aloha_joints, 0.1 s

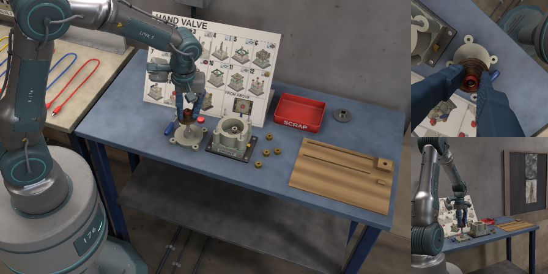R joints -49 16 113 2 54 -64, 328 347 111, -5 -2 -100, -93 -36 6, 25. Torso joints 110. Base. Camera 730 -508 1055, -24 62 -75, 94 35 -1
[-0.848, 0.281, 1.970, 0.032, 0.936, -1.114, 0.28, 0.110, 0.000, 0.000, 0.000]

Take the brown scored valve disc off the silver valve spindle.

[-0.846, 0.241, 1.922, 0.029, 1.027, -1.112, 0.17, 0.110, 0.000, 0.000, 0.000]
